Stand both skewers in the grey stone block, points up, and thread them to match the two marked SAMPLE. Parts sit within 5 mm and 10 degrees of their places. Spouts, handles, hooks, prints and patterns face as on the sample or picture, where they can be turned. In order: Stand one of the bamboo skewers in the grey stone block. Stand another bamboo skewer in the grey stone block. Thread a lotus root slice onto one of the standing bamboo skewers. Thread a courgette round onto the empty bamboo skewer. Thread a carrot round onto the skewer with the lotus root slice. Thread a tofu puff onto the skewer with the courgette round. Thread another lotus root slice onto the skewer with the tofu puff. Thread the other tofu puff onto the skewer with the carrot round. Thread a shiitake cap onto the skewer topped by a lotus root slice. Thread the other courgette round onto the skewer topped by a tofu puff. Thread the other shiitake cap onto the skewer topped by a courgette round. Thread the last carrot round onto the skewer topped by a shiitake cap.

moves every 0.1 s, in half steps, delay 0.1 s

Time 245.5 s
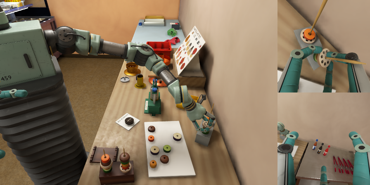C536 R425569320598507481480514403142t500418647i571541647m429541647e333624324 L586668411564577493571438467030t500517641i526502641m474506640e508595464

hold
L495548505500502502500
hold
hold
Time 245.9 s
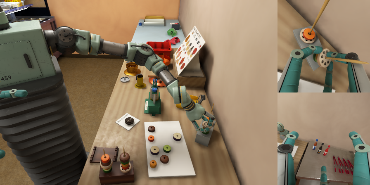C536 R425569320598507481480514403142t500418647i571541647m429541647e333624324 L586668411565575491570436468030t500517641i525502641m475506639e508595465

hold
hold
L497538506
L497532506
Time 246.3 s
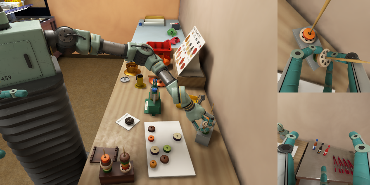C536 R425569320598507481480514403142t500418647i571541647m429541647e333624324 L586669411566575490569435468030t500517641i525502641m475506639e507595465

L497524506
L497518506505500507500
L497512506
L497508506
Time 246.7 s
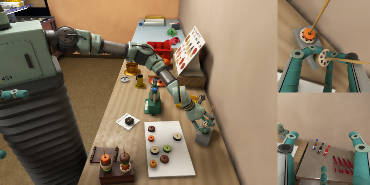C536 R426569320598507481480514403142t500418647i571541647m429541647e333624324 L586668411565576491570436468029t500517641i525501641m475505640e508594466

L497504506503500505500
L497502504503500505500t500497499i486502496m515497497
L498500502t500499500i495500499m505499499
L500496500t500502500i500501499m500500499
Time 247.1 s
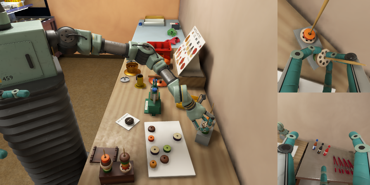C536 R426569320598507481480514403142t500418647i571541647m429541647e333624324 L586668411563577492571438467029t500515641i526499642m474504641e508593466

L502492498t500503500i501500499m499499499
L502490498t500505500i502499499m498498500
L503484496t500505501i502498500m498497501
L503482496t500517504i511490502m490487504
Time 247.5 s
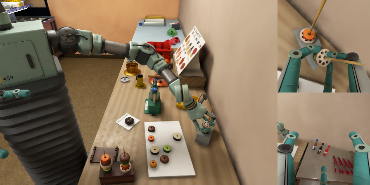C536 R427569321598507481480514403142t500418647i571541647m429541647e333624324 L586668411562578492572439467036t500519641i529499642m471504640e508593466

L503480496t500521505i514481504m486477506
L503482496t500519504i511482504
L501484496t500512502i503488502m496486502
L503484496m501493501
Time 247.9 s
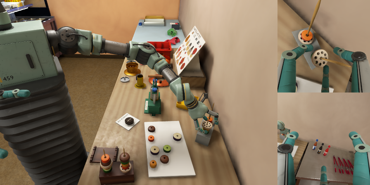C536 R426569321598507481480514403142t500418647i571541647m429541647e332624324 L587665410562578492572439467071t500540646i541481646m459483646e508592465

Li498498500m503496500
hold
Lt500501500
hold
L496496501
hold
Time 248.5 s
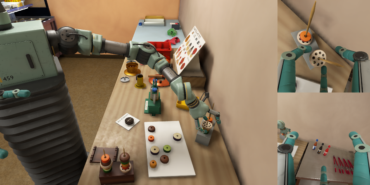C536 R426569321598507481480514403142t500418647i571541647m429541647e332624324 L588664410562578492572439467073t500544646i539478646m461478646e508592465

hold
hold
hold
L496496501
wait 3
L493476503
L493452505
L493420505500500500500
L495398503t500496500i496502500m504502500
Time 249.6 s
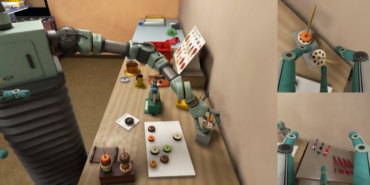C536 R426569320598507481480514403142t500418647i571541647m429541647e332624324 L587662410562578492572439467073t500544646i539478646m461478646e508591466

L496390501t500488500i490506500m510506500
L494392501i490506500m510506500
L482400499500502500500t500498500i496502500m504502500
L462410495500504500500t500491498i488507497m512507497
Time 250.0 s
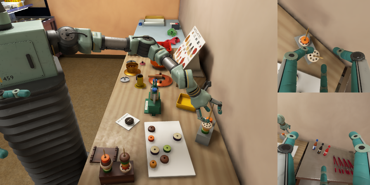C536 R426569321598507481480514403142t500418647i571541647m429541647e332624324 L587646410562578492572439466056t500535646i532482647m468482647e509584470

L432438483498512500500t500499500i498501500m502501500
L402474471496518499500t500490498i489506497m511506497
L383514461494524499500t500502501i501499501m498499501
L378542456494526499500t500502501i502498501m497498501
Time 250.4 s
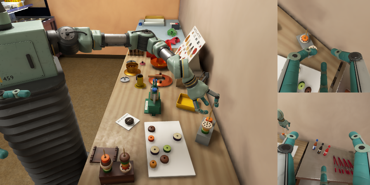C536 R426569320598507481480514403142t500418647i571541647m429541647e332624324 L579635408562578489570439464043t500530646i526486646m475486645e508578476

L379558452494526499500m495497502
L381564452494526499500
L381568452494526499500
L381568452494526499500
